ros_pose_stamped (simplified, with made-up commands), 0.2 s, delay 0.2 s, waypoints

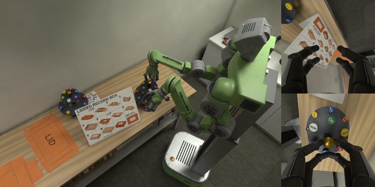R 530 -37 227, 1 0 -100, 97 -25 1, 21, tips 19 -17 146, 18 20 146, -18 5 141, -18 -5 141. L 439 238 310, 47 30 -83, -55 84 0, 46, tips 19 31 147, 18 -31 146, -18 -31 147, -18 31 146. Base. Camera 174 880 1324, 27 -55 -79, -88 -48 4
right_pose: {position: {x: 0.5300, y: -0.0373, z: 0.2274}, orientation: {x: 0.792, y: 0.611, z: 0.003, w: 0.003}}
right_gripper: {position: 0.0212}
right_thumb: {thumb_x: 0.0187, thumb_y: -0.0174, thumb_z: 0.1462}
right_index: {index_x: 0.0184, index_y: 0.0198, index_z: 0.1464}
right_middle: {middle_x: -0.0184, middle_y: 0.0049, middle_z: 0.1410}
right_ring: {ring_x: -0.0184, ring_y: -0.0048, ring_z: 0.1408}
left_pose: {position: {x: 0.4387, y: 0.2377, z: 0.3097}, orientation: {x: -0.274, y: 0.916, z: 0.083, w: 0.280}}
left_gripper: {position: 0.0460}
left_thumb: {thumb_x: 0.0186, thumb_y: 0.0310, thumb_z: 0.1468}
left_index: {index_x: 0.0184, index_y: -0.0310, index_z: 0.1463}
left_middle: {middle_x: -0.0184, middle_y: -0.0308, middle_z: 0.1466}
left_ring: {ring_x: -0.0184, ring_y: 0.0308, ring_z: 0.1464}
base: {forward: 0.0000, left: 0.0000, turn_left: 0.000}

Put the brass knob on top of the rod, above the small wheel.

right_pose: {position: {x: 0.5175, y: -0.0243, z: 0.2278}, orientation: {x: 0.984, y: 0.177, z: 0.003, w: 0.000}}
right_gripper: {position: 0.0070}
right_thumb: {thumb_x: 0.0186, thumb_y: 0.0126, thumb_z: 0.1308}
right_index: {index_x: 0.0194, index_y: -0.0252, index_z: 0.1184}
right_middle: {middle_x: -0.0184, middle_y: -0.0208, middle_z: 0.1237}
right_ring: {ring_x: -0.0184, ring_y: 0.0206, ring_z: 0.1236}
left_pose: {position: {x: 0.4385, y: 0.2377, z: 0.3101}, orientation: {x: -0.274, y: 0.916, z: 0.083, w: 0.281}}
left_gripper: {position: 0.0459}
left_thumb: {thumb_x: 0.0187, thumb_y: 0.0303, thumb_z: 0.1467}
left_index: {index_x: 0.0184, index_y: -0.0311, index_z: 0.1463}
left_middle: {middle_x: -0.0184, middle_y: -0.0309, middle_z: 0.1466}
left_ring: {ring_x: -0.0184, ring_y: 0.0309, ring_z: 0.1463}
base: {forward: 0.0001, left: 0.0003, turn_left: 0.000}
